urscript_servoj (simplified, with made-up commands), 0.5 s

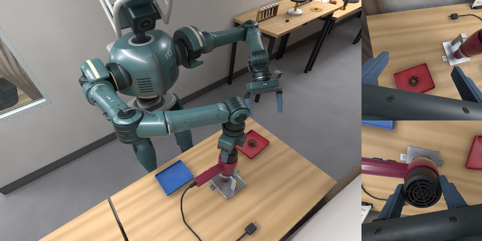R joints 96 1 -94 69 -83 89 45, 490 54 197, 0 0 -100, -38 92 0, 59. L joints 76 84 -72 128 -103 55 22, 452 279 235, 59 -30 -75, -45 -89 0, 110. Torso joints 422. Base. Camera 765 -289 812, -60 35 -72, 56 82 -7
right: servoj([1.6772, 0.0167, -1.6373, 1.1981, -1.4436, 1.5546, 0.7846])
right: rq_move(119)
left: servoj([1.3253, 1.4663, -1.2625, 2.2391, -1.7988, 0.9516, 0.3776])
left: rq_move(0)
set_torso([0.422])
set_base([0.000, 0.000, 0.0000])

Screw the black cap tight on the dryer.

right: servoj([1.6938, 0.0051, -1.6723, 1.1747, -1.4117, 1.5266, 1.8750])
right: rq_move(142)
left: servoj([1.3246, 1.4632, -1.2634, 2.2338, -1.7978, 0.9512, 0.3750])
set_base([0.000, 0.000, -0.0001])
